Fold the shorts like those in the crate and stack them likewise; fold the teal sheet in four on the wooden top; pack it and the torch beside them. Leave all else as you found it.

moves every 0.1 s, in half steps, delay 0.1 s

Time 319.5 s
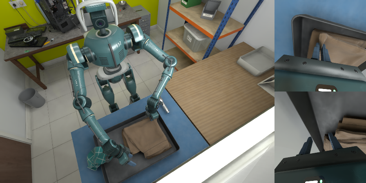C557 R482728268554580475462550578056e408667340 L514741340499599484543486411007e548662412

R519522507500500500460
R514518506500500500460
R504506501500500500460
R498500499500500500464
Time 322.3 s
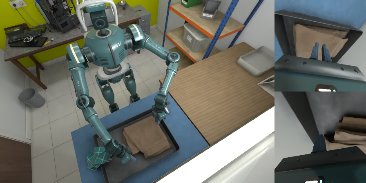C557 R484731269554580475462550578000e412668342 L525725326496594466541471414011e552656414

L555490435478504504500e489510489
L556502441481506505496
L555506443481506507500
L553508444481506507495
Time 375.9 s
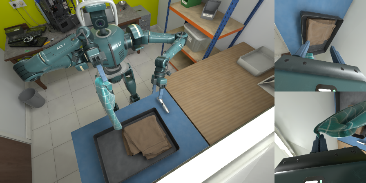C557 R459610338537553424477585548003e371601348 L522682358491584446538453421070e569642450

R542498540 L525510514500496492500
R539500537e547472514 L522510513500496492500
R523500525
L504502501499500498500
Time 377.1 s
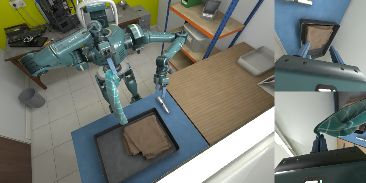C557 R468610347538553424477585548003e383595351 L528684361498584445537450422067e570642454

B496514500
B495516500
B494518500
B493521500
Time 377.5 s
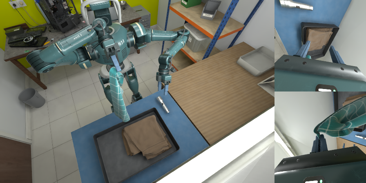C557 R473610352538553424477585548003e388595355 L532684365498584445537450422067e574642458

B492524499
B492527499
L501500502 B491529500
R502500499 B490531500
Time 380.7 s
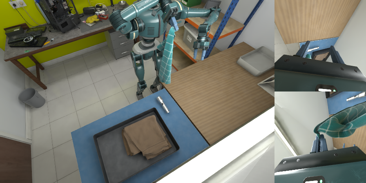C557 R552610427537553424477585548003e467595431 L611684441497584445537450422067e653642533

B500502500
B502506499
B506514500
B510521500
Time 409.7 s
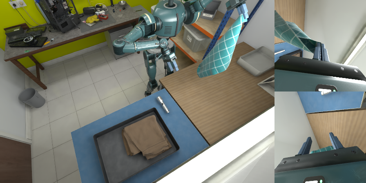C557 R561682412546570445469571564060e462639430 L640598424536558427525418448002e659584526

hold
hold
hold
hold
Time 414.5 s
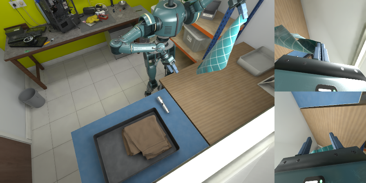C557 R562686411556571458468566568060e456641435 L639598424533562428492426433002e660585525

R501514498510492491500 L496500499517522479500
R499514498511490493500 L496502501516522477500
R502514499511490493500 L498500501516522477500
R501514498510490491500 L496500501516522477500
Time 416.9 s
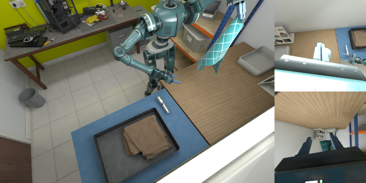C557 R572708410588547507484516597060e459657434 L635598424527575440404521482002e656585517

R515518500522504490500 L498500501513524480500e493494498
R512518499520504490500e512540505 L499500502511524480500
R508512500512502492500 L498498501507516488500
R502504499
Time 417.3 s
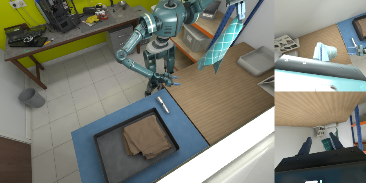C557 R575712409591539511487502599060e461664435 L635598424528576442407536502002e655585516

L500500500
hold
hold
hold
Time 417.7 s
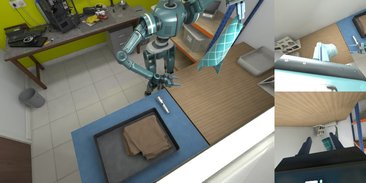C557 R576713409592537512488500599060e461666435 L635598424528577442407537504002e655585516

hold
hold
hold
hold
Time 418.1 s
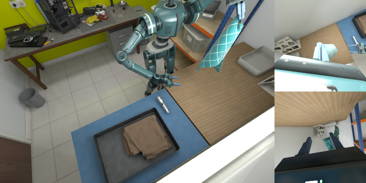C557 R576713409592537512488500599060e461666435 L635598424528577442407537504002e655585516

hold
hold
hold
hold
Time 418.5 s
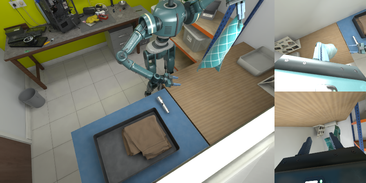C557 R576713409592537512488500599060e461666435 L635598424528577442407537504002e655585516

hold
hold
hold
hold
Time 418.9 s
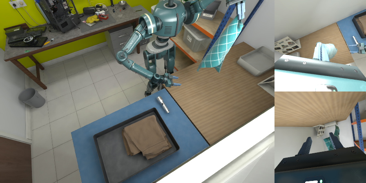C557 R575713409592537512488500599060e461666435 L635598424528577442407537504002e655585516

hold
hold
hold
hold
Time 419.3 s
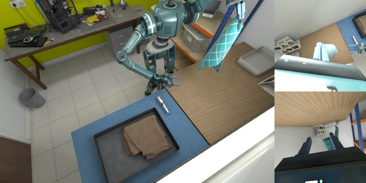C557 R575713409592537512488500599060e461666435 L635598424528577442407537504002e655585516

hold
hold
hold
hold
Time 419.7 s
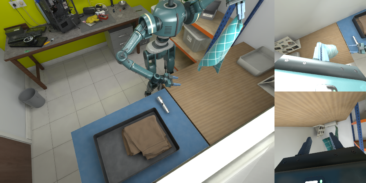C557 R576713409592537512488500599060e461666435 L635598424528577442407537504002e655585516

hold
hold
hold
hold
hold
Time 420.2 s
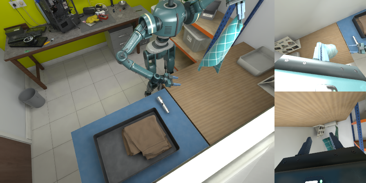C557 R576713409592537512488500599060e461666435 L635598424528577442407537504002e655585516

hold
hold
hold
hold
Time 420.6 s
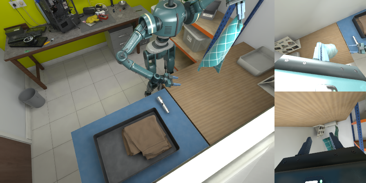C557 R576713409592537512488500599060e461666435 L635598424528577442407537504002e655585516

hold
hold
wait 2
R498496499500498500500 L493504504506498513500
R495490497500496500500 L484508511512498528500
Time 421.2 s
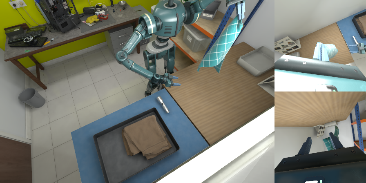C557 R576713409592537512488500599060e461666435 L635598424528577442407537504002e655585516

R495488495499496498500e495504505 L480508512513498534500
R495488495501496498500e494508508 L480508512514498536500
R493490498501496498500e497506505 L480508512514498536500
R495488497e495504505 L480508512513498534500
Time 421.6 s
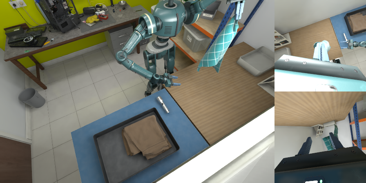C557 R574711409592536514485500599060e461667436 L631600426511586450401515504002e656587514

R495488497499496498500 L480506512513498534500
R493488498499496498500 L481506514514498536500
R493488496501496498500 L482506511513498534500
R495488495501496498500 L482506511513496534500
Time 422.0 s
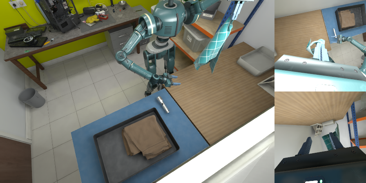C557 R573708408592535517482500598060e460667436 L627601429489590458401489503002e659590511

R495488495499496498500 L480504512513496534500
R495488495499496498500 L480504512514498536500e515516500
R495488497 L480502512512498536500e517516502
R495488497501496498500 L480502512511496534500
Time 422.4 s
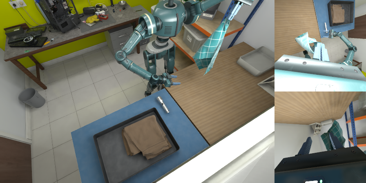C557 R572705407592534520479500598060e460666436 L623602431467588467407464498002e661594510

R493488498 L480502512513496534500
R493490496499496498500 L480502512513498534500
R495488495499496498500 L482500511514498536500
R495488495501496498500 L482500511514498536500e525542491
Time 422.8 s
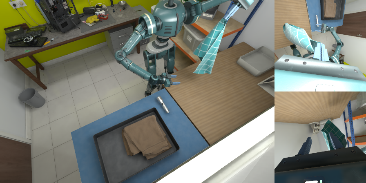C557 R570703407592532522477500597060e460666436 L618603434446580473419443491002e666599510

R495488497501496498500 L484500511513498534500e526548489
R495490495 L484500511513498532500e525548491
R497494497500498500500 L489500507508498521500e515530496
R498498501
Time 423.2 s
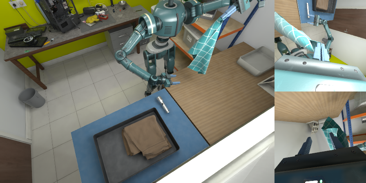C557 R569701406592531525474500597060e460665436 L614603436428567479436425483002e671608508

hold
hold
hold
hold
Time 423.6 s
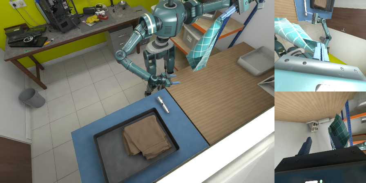C557 R569700406592531525474500596060e460665436 L614603436426564480438423482002e672609508

hold
R502502499
hold
hold
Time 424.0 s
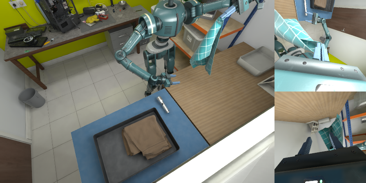C557 R569700406592531525474500596060e460665436 L614603436426564480438424482002e672609508

hold
hold
hold
hold
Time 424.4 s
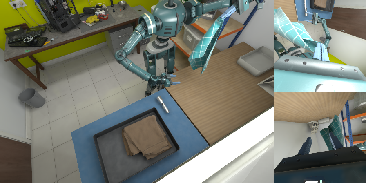C557 R569701406592531525474500596060e460666436 L614603436426565480438424482002e672609508

hold
hold
hold
hold
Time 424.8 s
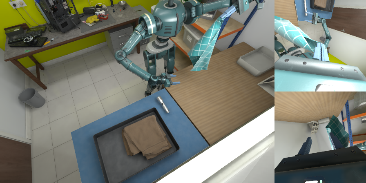C557 R569700406592531525474500596060e460665436 L614603436426565480438424482002e672609508

hold
hold
hold
hold
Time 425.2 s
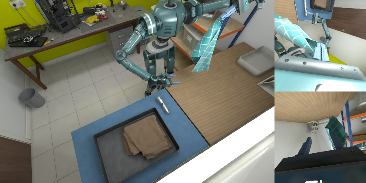C557 R569700406592531525474500596060e460665436 L614603436426565480438424482002e672609508

hold
hold
hold
hold
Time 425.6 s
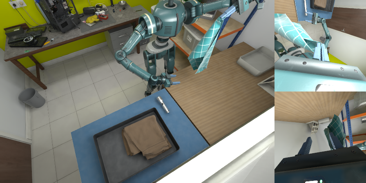C557 R569700406592531525474500596060e460665436 L614603436426565480438424482002e672609508

hold
hold
hold
hold
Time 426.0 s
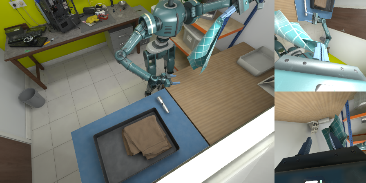C557 R569700406592531525474500596060e460665436 L614603436426565480438424482002e672609508

hold
hold
hold
hold
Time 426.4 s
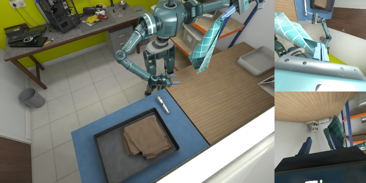C557 R569700406592531525474500596060e460665436 L614603436426565480438424482002e672609508

hold
hold
hold
hold
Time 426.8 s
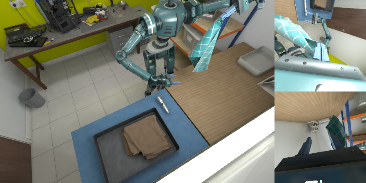C557 R569700406592531525474500596060e460665436 L614603436426565480438424482002e672609508

hold
hold
hold
hold
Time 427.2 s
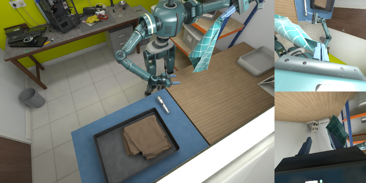C557 R569700406592531525474500596060e460665436 L614603436426565480438424482002e672609508

hold
hold
hold
hold
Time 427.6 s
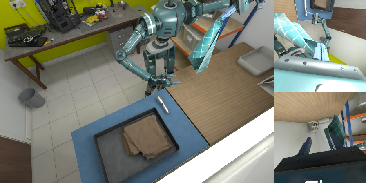C557 R569700406592531525474500596060e460665436 L614603436426565480438424482002e672609508

hold
hold
hold
hold
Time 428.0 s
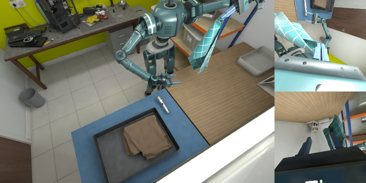C557 R569700406592531525474500596060e460665436 L614603436426565480438424482002e672609508

hold
hold
hold
hold
